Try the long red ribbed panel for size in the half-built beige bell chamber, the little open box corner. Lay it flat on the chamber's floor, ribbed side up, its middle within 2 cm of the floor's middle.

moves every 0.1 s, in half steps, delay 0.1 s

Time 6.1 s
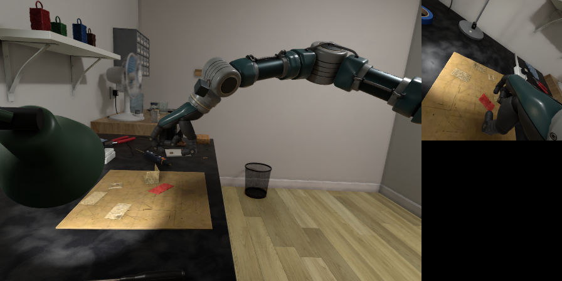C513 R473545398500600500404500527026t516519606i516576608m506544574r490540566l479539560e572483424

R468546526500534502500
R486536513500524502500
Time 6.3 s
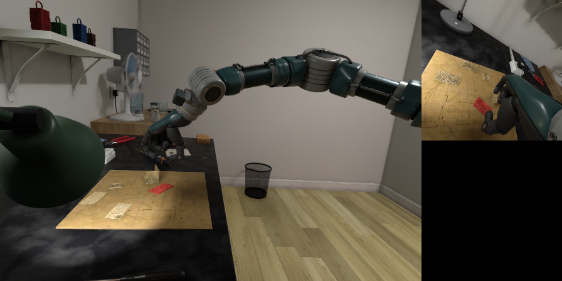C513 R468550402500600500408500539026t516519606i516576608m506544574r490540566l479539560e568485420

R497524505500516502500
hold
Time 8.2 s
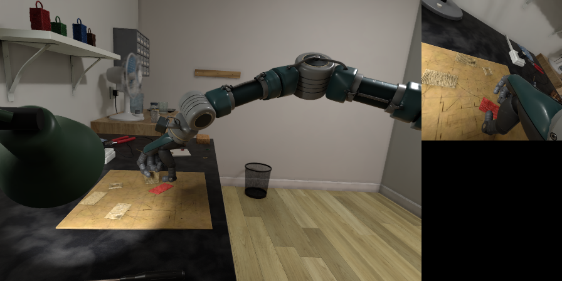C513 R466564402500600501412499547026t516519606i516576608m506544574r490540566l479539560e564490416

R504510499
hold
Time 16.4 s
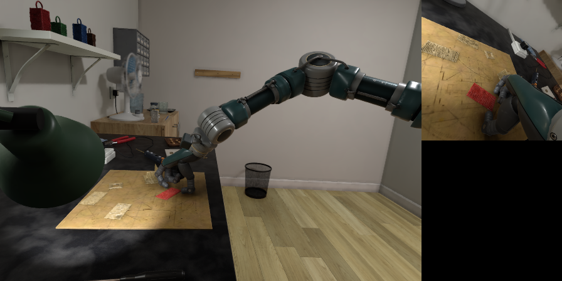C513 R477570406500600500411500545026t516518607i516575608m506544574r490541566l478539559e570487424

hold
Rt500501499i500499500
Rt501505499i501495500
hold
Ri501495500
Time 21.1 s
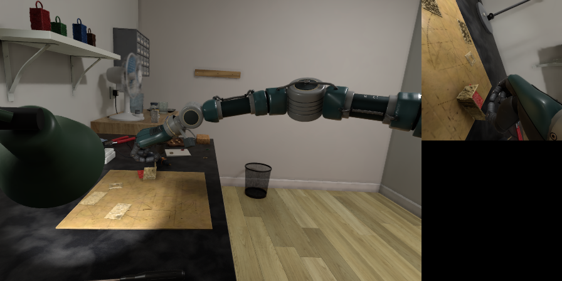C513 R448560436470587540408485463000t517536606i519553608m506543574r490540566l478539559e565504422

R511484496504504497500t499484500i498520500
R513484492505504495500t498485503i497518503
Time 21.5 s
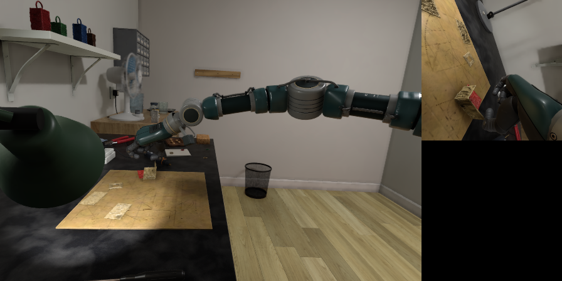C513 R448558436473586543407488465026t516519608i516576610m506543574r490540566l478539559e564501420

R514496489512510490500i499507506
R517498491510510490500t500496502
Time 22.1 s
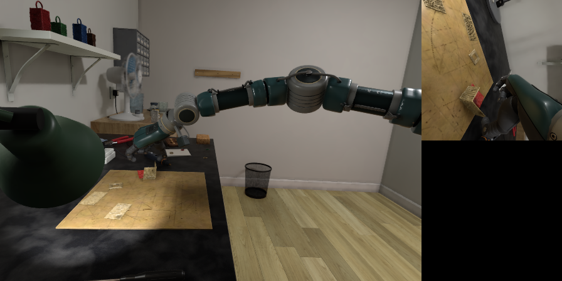C513 R451558434486583554404501473041t515508617i515585618m506543574r490540566l478539559e561497413

R508498501
hold
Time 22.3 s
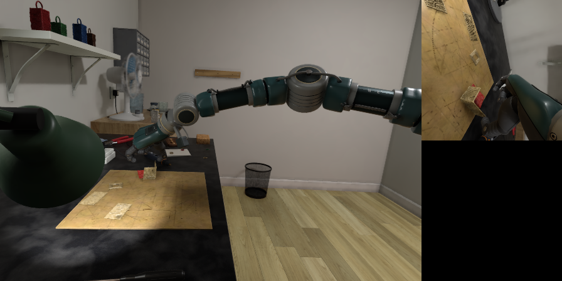C513 R451558434486583554404502473041t515508617i515585618m506543574r490540566l478539559e561497413

hold
hold
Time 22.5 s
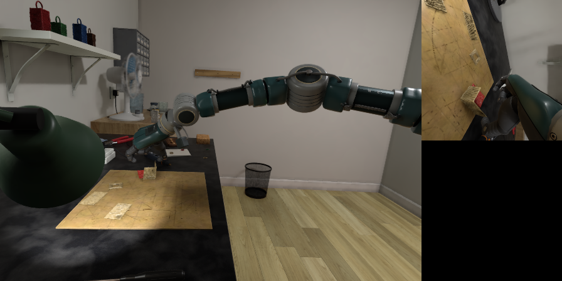C513 R451558434486583554404502473041t515508617i515585618m506543574r490540566l478539559e561497413

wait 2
R512496498
hold
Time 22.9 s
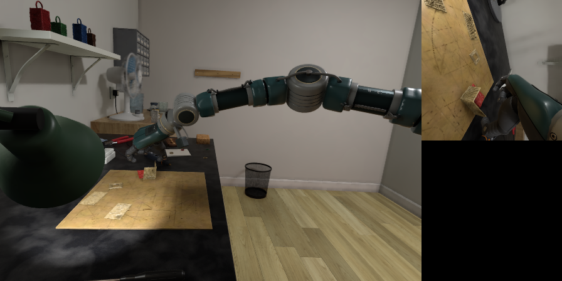C513 R451558434486583554404501473041t515508617i515585618m506543574r490540566l478539559e561497414

hold
hold
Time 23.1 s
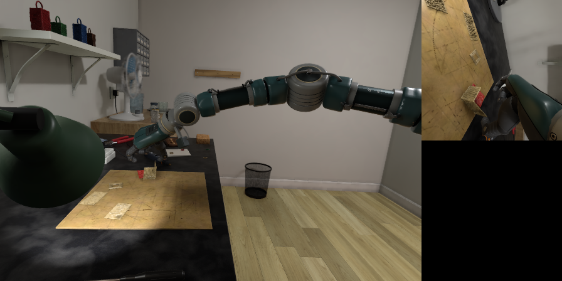C513 R451558434486583554404501473041t515508617i515585618m506543574r490540566l478539559e562496414

R506506499500500498500
R508512497499500496500
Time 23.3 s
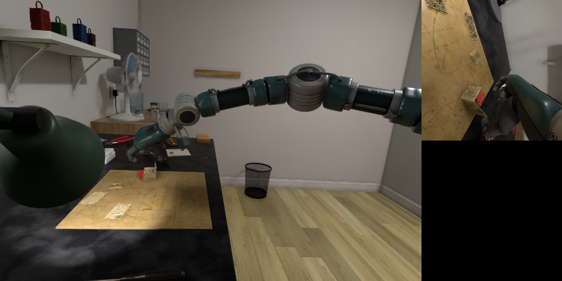C513 R451558434486583554404502473041t515508617i515585618m506543574r490540566l478539559e561497414

R508520497501498496500
R508522497
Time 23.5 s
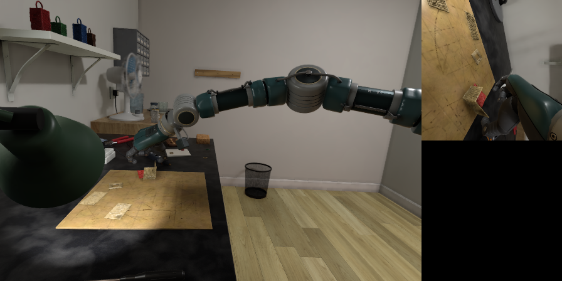C513 R451560433488583554404503473041t515508617i515585618m506543574r490540566l478539559e561498412

R506522499500500498500
R506516499
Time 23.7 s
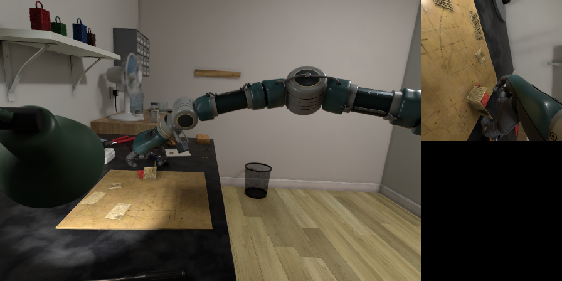C513 R451563433488583555404504473041t515508617i515585618m506543574r490540566l478539559e560499411

R508508499
hold
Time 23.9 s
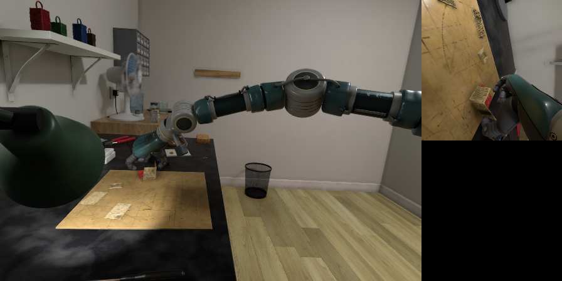C513 R451565433489583554404505473041t515508617i515585618m506543574r490540566l478539559e559500411

hold
hold
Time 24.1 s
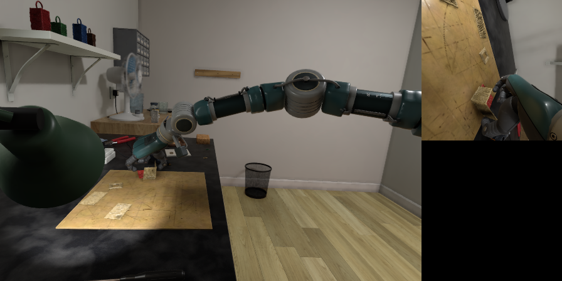C513 R451565433489583554404505473041t515508617i515585618m506543574r490540566l478539559e559500411

hold
R508500499502500502500
R508504499
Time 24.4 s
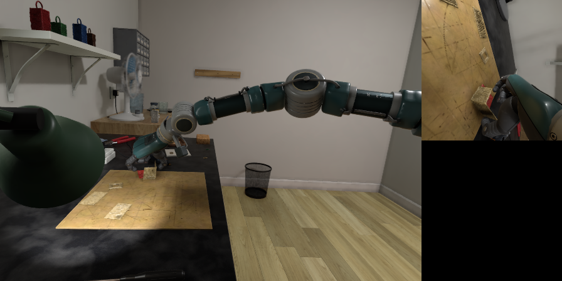C513 R451566433489583555404505473041t515508617i515585618m506543574r490540566l478539559e559500411

R508506499
R508506499
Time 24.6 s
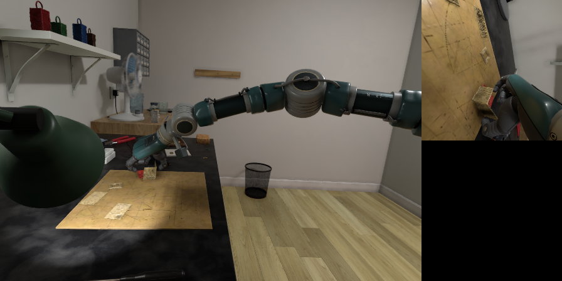C513 R451567433488583555404505473041t515508617i515585618m506543574r490540566l478539559e559500410

R508506499
R508506499
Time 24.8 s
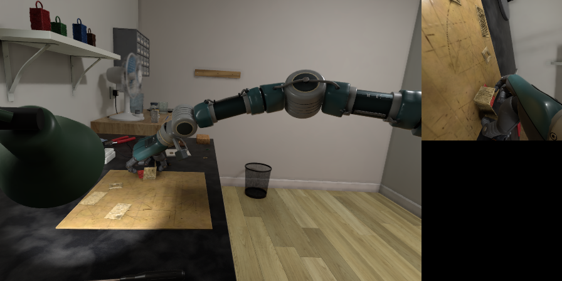C513 R451567433488583555404504473041t515508617i515585618m506543574r490540566l478539559e559501410

R508506499
R508496501i500500501
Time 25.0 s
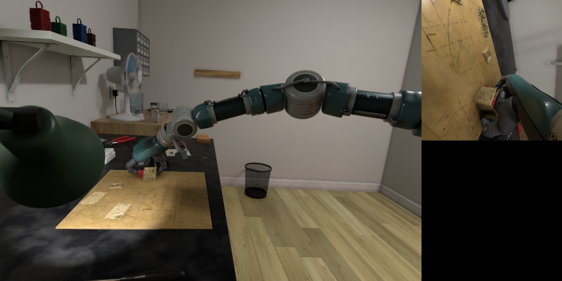C513 R451568433488583555404504473041t515508617i514585617m506543574r490540566l478539559e559501410

hold
hold
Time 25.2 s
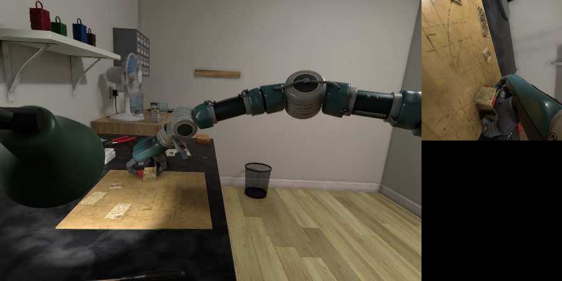C513 R451568433488583555404504473041t515508617i515585618m506543574r490540566l478539559e559501410

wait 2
Ri501500500
hold
R510496498
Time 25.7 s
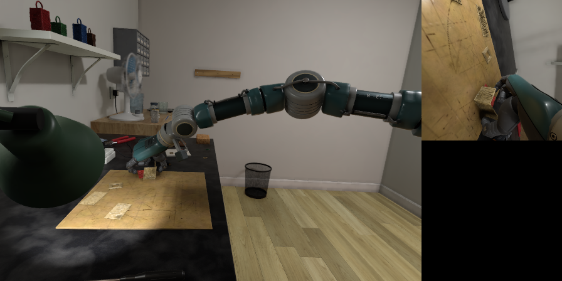C513 R451567433488583555404504473041t515508617i515585618m506543574r490540566l478539559e559501410

R514496500
R518496501
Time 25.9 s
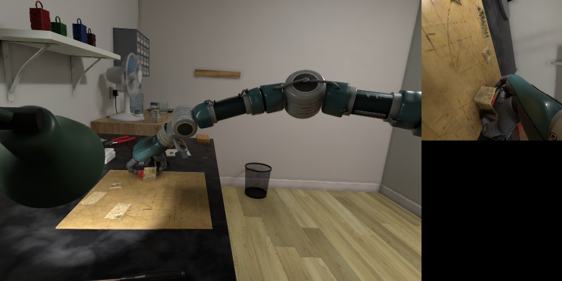C513 R452567433488583555404504473041t515508617i515585618m506543574r490540566l478539559e560500411

R521498502
R521498502
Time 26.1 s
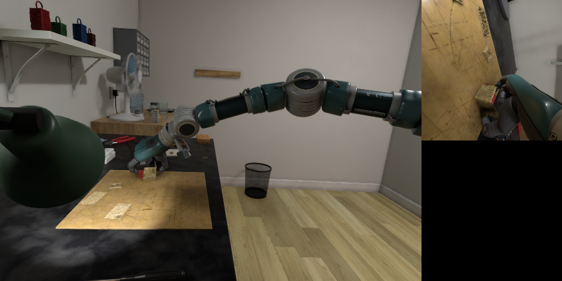C513 R453567434488583555404504473041t515508617i515585618m506543574r490540566l478539559e561499413

R518498501
R514498500
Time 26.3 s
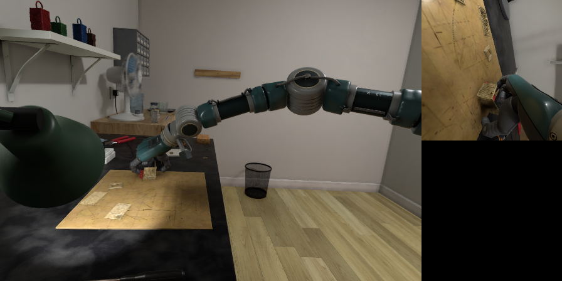C513 R454567434488583555404504473041t515508617i515586618m506543574r490540566l478539559e562498415

R512498500
Ri499499500
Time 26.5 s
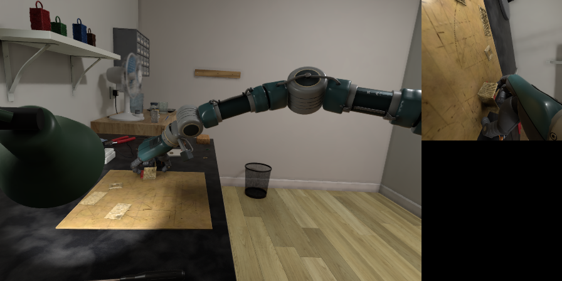C513 R455567434488583555404504473041t515508617i515586618m506543574r490540566l478539559e562498415

hold
hold
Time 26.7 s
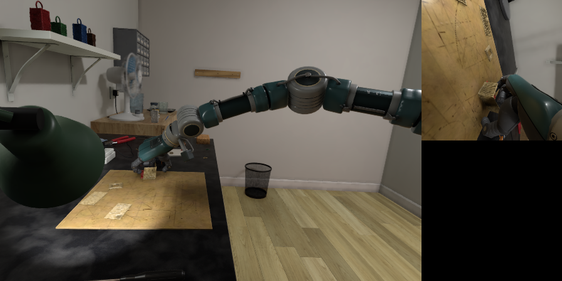C513 R455567434488583555404504473041t515508617i514585618m506543574r490540566l478539559e562498416

hold
R502492500
R498486498i501500500
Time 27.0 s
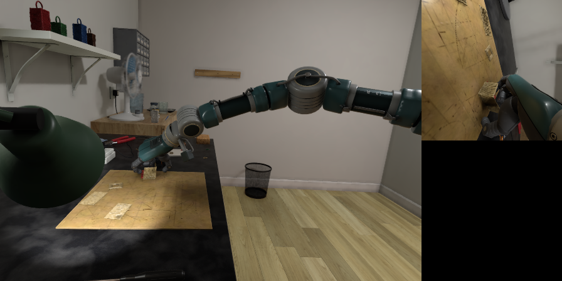C513 R455567434488583555404504473041t515508617i514585618m506543574r490540566l478539559e562498415

R498470498
R500452498
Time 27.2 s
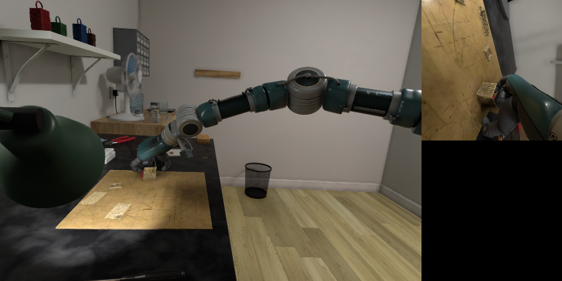C513 R454566434488583555404505473041t515508617i515585618m506543574r490540566l478539559e562498415

R504432497
R509424496t500499502i500503504
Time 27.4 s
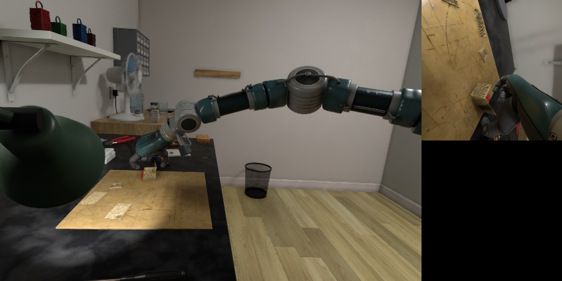C513 R453560434488583555404504473041t515508617i515585618m506543574r490540566l478539559e562496415

R523430490496500499500t502497506i500504506
R534442486491500497500t501497506e523468528
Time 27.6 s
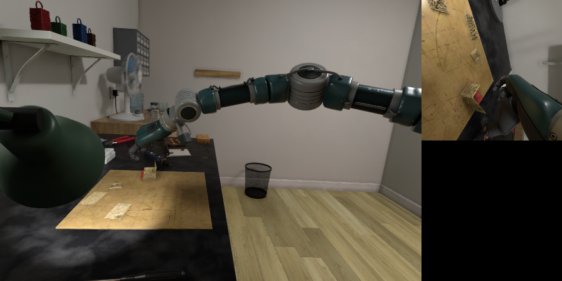C513 R454552434488583555404504473043t515507618i515587620m506543574r490540566l478539559e564493418

R542452482489500498500t501498504e527456526
R551460477487500496500t499499501e533448525
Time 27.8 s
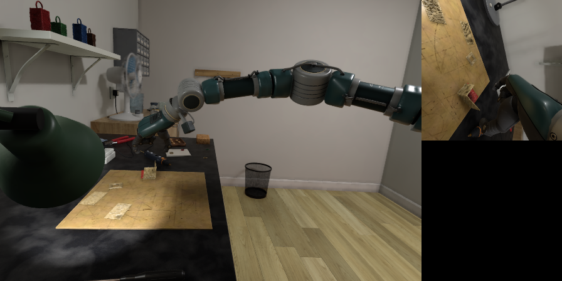C513 R457547432489585552404504473046t516505623i515589624m506543574r490540566l478539559e568488421

R562468473485500495500e537448528
R570474471483500495500e545456535
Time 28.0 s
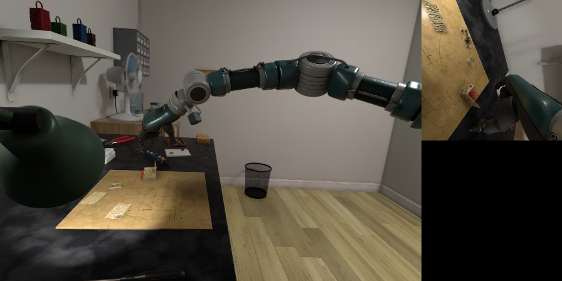C513 R462543430490587548404504473046t515505623i515589624m506543574r490540566l478539559e572482424

R576478468481500493500e549464538
R572484471481500493500
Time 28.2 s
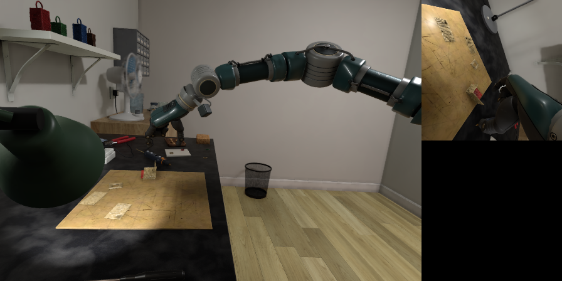C513 R470541427492590542404504473047t515504623i515589624m506543574r490540566l478539559e578477428

R555488478485502495500
R534494486491502495500
